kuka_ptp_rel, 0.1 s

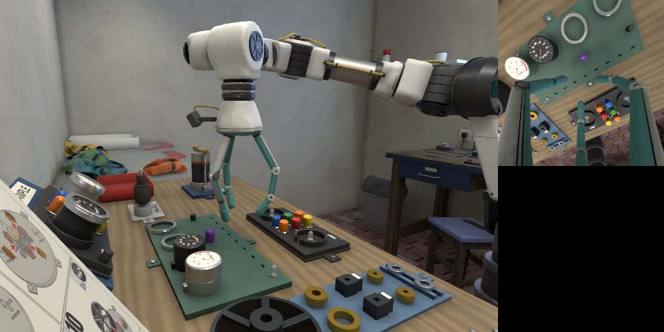R joints 113 36 -109 83 -75 84 6, 599 -136 931, -1 0 -100, -79 -61 1, 64, tips 0 -39 200, 33 20 199, -33 19 199. Torso joints 279. Camera 746 387 1126, -30 -93 -20, -95 30 1

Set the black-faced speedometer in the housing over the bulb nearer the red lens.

PTP_REL {A1 -0.89, A2 -2.90, A3 0.07, A4 -5.01, A5 0.52, A6 0.29, A7 -2.02}
GRIP(64.1)
